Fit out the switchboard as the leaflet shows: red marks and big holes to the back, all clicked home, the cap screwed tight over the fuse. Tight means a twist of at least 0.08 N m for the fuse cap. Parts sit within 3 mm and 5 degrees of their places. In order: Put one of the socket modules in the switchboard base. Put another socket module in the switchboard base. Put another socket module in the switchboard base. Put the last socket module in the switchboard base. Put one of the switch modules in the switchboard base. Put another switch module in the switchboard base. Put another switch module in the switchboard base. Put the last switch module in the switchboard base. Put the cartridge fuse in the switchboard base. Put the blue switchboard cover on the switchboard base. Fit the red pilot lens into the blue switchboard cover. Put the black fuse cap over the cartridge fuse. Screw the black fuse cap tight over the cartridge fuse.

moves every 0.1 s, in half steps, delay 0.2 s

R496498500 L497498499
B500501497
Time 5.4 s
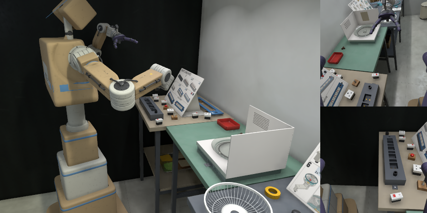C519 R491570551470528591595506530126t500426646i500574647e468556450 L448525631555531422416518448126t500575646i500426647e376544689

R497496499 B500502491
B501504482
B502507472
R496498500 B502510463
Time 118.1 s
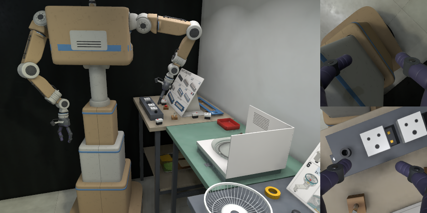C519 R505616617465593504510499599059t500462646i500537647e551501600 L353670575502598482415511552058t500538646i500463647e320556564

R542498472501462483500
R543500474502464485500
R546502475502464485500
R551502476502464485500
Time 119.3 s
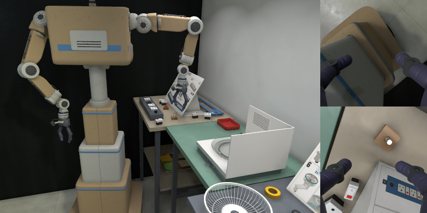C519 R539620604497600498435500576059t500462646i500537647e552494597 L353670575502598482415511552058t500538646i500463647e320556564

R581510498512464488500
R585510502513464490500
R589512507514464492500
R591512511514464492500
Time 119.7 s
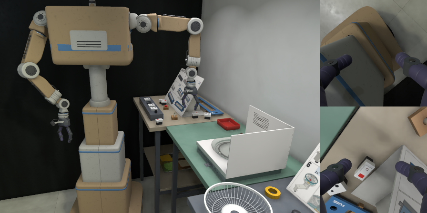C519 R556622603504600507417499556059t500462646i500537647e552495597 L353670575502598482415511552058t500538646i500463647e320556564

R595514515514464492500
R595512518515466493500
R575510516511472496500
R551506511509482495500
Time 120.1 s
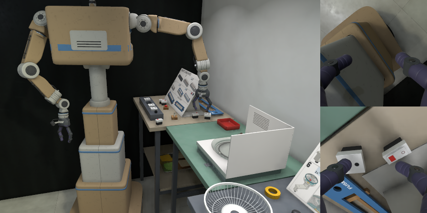C519 R576626606505598518405499533059t500462646i500537647e551502597 L353670575502598482415511552058t500538646i500463647e320556564

R525500506505492497500
hold
hold
hold
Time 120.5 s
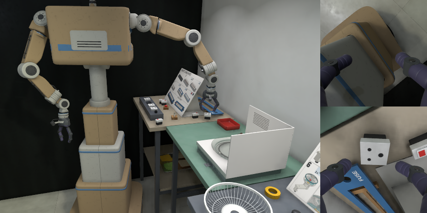C519 R586627608504597524402499521059t500462646i500537647e549512596 L353670575502598482415511552058t500538646i500463647e320556564

R497506502
R497516502499502498500
R495526503
R498530504501502497500
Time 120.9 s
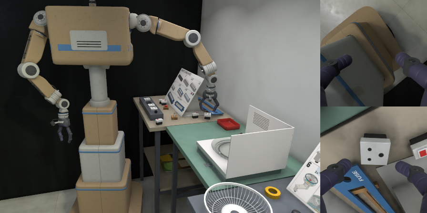C519 R586628608504597524402499521059t500462646i500537647e549513596 L353670575502598482415511552058t500538646i500463647e320556564

R497528502
R497520499
R498508501
hold
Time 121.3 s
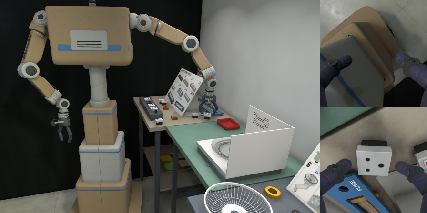C519 R585634609505597524403500522059t500462646i500537647e546520595 L353670575502598482415511552058t500538646i500463647e320556564

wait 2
Rt500505500i500495500
hold
Rt500505500i500495500
Rt500505500i500495500
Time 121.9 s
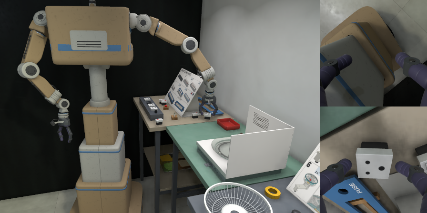C519 R586635609506597524403500522058t500463646i500537647e545522595 L353670575502598482415511552058t500538646i500463647e320556564

Rt500505500i500495500
Rt500506500i500495500
Rt500506500i500495500
Rt500508498i500489498
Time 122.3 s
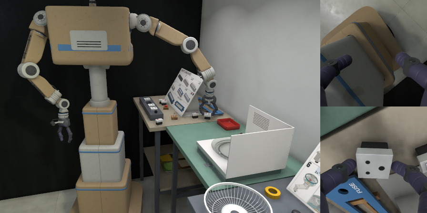C519 R586635609506597524403500522045t500470646i500531647e545522595 L353670575502598482415511552058t500538646i500463647e320556564

Rt500522491i500467487
Rt500535483i500450472
R497492499t500537481i500447467
R497482499t500537481i500446467
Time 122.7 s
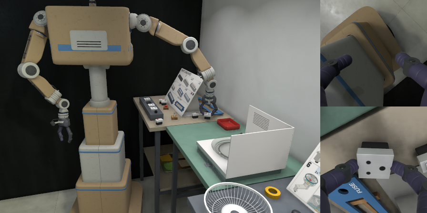C519 R586635609506597524403500522039t500473646i500529647e545522595 L353670575502598482415511552058t500538646i500463647e320556564

R496466500
R488452500500498500500
R471448494500490500500
R442456486498480501500
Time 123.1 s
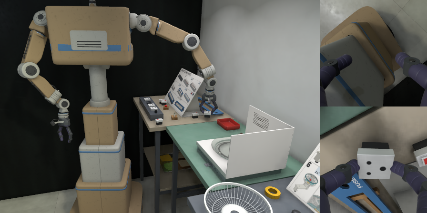C519 R585631609506597524403501522038t500475645i500529646e547518595 L353670575502598482415511552058t500538646i500463647e320556564

R414466482498472501500
R399476479501468502500
R392480479501464502500
R391480482499462503500
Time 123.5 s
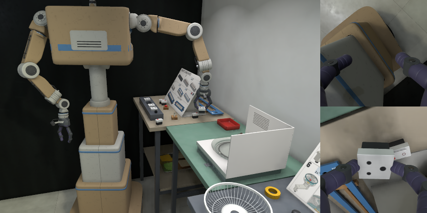C519 R572623606503597524400501507038t500475645i500529646e551503596 L353670575502598482415511552058t500538646i500463647e320556564

R393480485498460501500
R398482489500460500500
R400484493501460502500
R405484497499460503500
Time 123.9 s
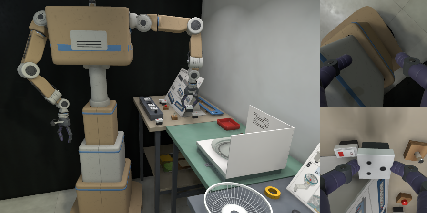C519 R550620602497597523402501480038t500475645i500529646e552497596 L353670575502598482415511552058t500538646i500463647e320556564

R409484501499460503500
R412484504501460502500
R415486507500462500500
R417486510500460500500
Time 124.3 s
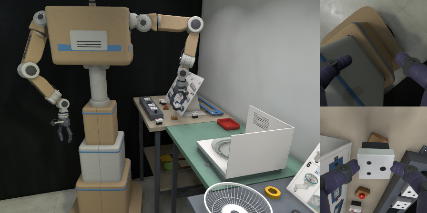C519 R530617601489597521412501453038t500475645i500529646e552495596 L353670575502598482415511552058t500538646i500463647e320556564

R421486513498460501500
R425488515499460503500
R430488516501462502500
R432490520500462500500
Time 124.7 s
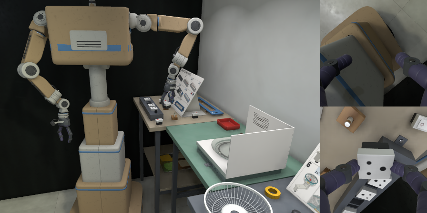C519 R513614603484597517429500430038t500475645i500529646e552496596 L353670575502598482415511552058t500538646i500463647e320556564

R435490520498462501500
R441490522498460501500
R443490525500460500500
R445492529500460500500
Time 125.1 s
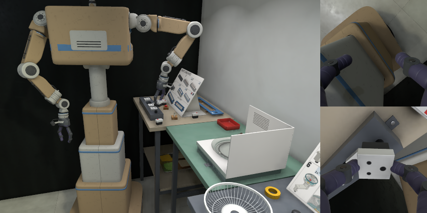C519 R500613607479597512451500413038t500475645i500529646e551500597 L353670575502598482415511552058t500538646i500463647e320556564

R448494529500462500500e491536531
R451494532498462501500e491536538
R464494526500470500500
R483496510499484498500
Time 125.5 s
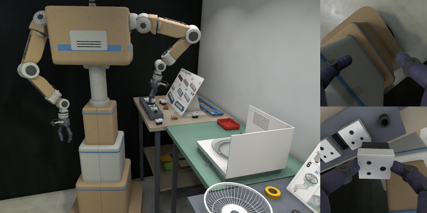C519 R489612612477597506478501403038t500475645i500529646e550507601 L353670575502598482415511552058t500538646i500463647e320556564

hold
R499498498498500501500
hold
hold
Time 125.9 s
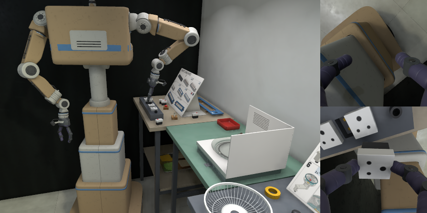C519 R486611615477597503488500401038t500475645i500529646e549510605 L353670576502598482415511552058t500538646i500463647e320556564

hold
R482496513500484500500
R467496527500468500500
R462496534500462500500
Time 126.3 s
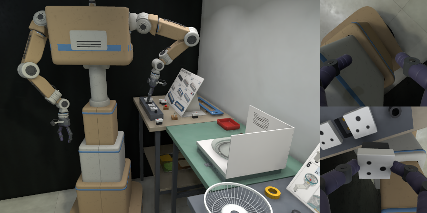C519 R486611615476597502489499401038t500475645i500529646e549510605 L353670575502598482415511552058t500538646i500463647e320556564

R468496536499462498500
R471496536499460498500
R471498536499460498500
R474500534500460500500
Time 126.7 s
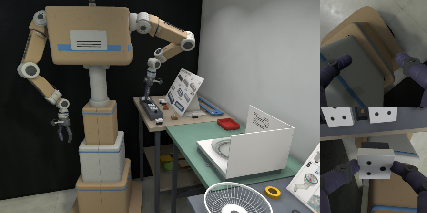C519 R479611622476597496517500401038t500475645i500529646e545517614 L353670576502598482415511552058t500538646i500463647e320556564

R477500535500460500500
R481500535500462500500
R484500535500462500500
R488500535500460500500t500536483i500446466
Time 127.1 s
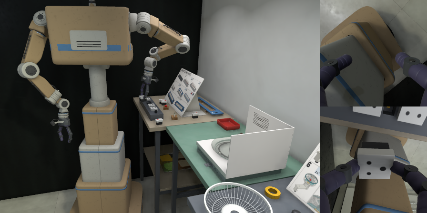C519 R474611629478597489544500410038t500475645i500529646e539523625 L353670576502598482415511552058t500538646i500463647e320556564

R490502534501460497500
R494502532501462497500
R495502531500462500500
R498504532500462500500
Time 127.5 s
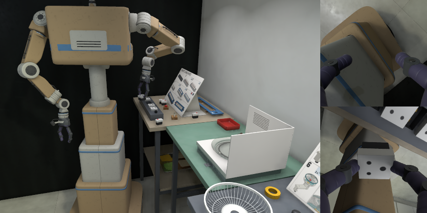C519 R472612637483597483568500426038t500475645i500529646e532525634 L353670576502598482415511552058t500538646i500463647e320556564

R501504532500460500500e472494538
R503504528500460500500e473484540
R505504527502462499500e473482537
R508506528502462499500
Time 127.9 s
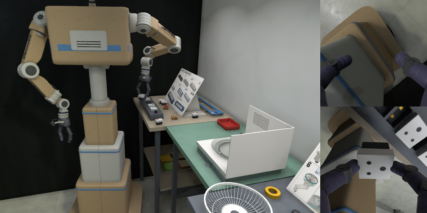C519 R472613644488597479586500448038t500475645i500529646e526525641 L353670576502598482415511552058t500538646i500463647e320556564

R511506526500460500500e477488528
R513506522500460500500e477484528
R517508520502462499500e479486524
R519508519502462499500
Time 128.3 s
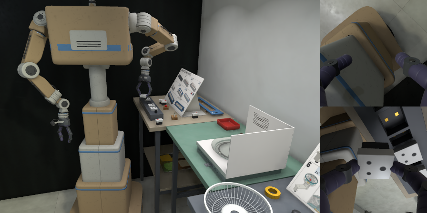C519 R474615649494597476597500475038t500475645i500529646e521522648 L353670576502598482415511552058t500538646i500463647e320556564

R520508518500462500500
R524508516500462500500
R524510513500462500500
R522516510502466499500
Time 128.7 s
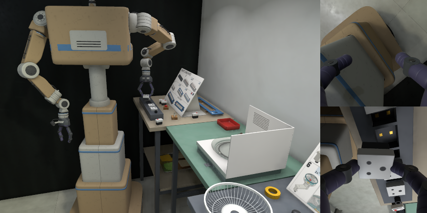C519 R479618654501597475600500503038t500475645i500529646e518520652 L353670576502598482415511552058t500538646i500463647e320556564

R518520506502474499500
R511520503500486500500
R504516500500494500500
R499508498
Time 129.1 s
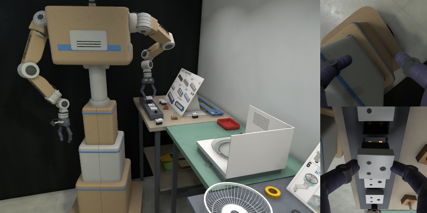C519 R483622656506597476597500524038t500475645i500529646e515520653 L353670576502598482415511552058t500538646i500463647e320556564

hold
hold
hold
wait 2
R500496496
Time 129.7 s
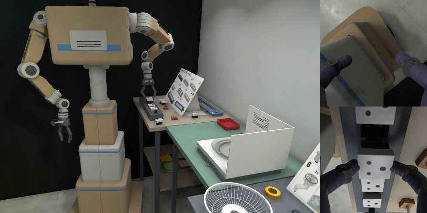C519 R484624656506597477597500525038t500475645i500529646e514522653 L353670576502598482415511552058t500538646i500463647e320556564

hold
R501498497
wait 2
R498500497500498500500
R497500495
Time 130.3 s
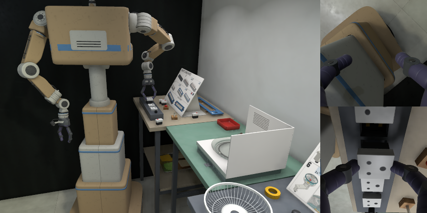C519 R484624656506597477597500525038t500475645i500529646e515522653 L353670576502598482415511552058t500538646i500463647e320556564

R497500495500498500500
hold
R499498498
hold
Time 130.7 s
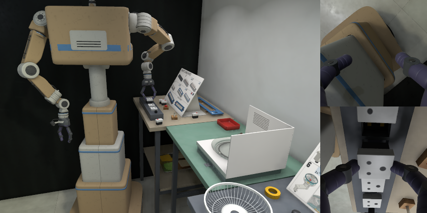C519 R483624656507597476596500527038t500475645i500529646e514522653 L353670576502598482415511552058t500538646i500463647e320556564

hold
R499498498501500497500
R497498499500500496500
R498500501
R498504501
R499506498
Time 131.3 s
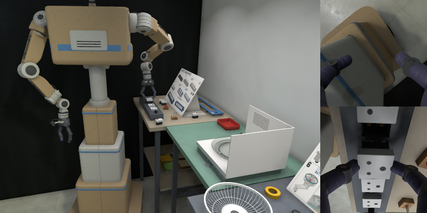C519 R483624656508597476596498527038t500475645i500529646e513522653 L353670576502598482415511552058t500538646i500463647e320556564

R500504496
R501502497
hold
hold
